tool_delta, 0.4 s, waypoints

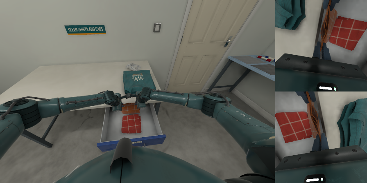R -7 540 450, -27 87 41, -11 -45 89, 4. L -118 542 432, 16 87 46, 10 45 -89, 7. Base. Head -7 43. Camera 1380, 0 68 73, 100 0 0

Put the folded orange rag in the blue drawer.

R488399550511500503496 L490601550488499497501 B500500500 E499500
